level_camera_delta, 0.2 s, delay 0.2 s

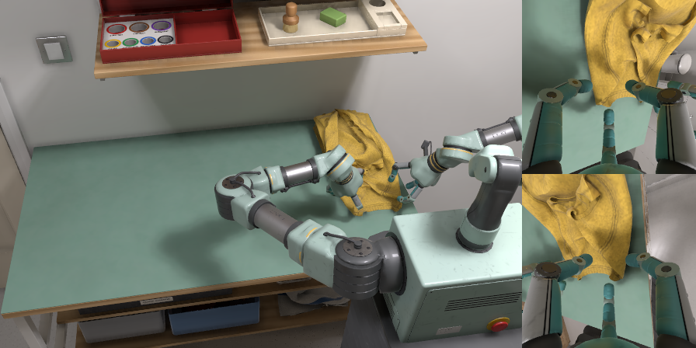R 431 1148 1114, -42 87 25, 72 49 -49, 56, tips 0 -36 147, 31 18 146, -31 18 147. L 280 1149 1087, 33 87 36, 55 -49 67, 55, tips 0 36 147, 31 -18 146, -31 -18 147. Base. Camera 1993, 1 70 71, 100 -1 0

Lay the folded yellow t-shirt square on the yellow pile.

R501508509499510500501t500500500i500500500m499500500 L497508508498490500499t500500500i500500500m500500500
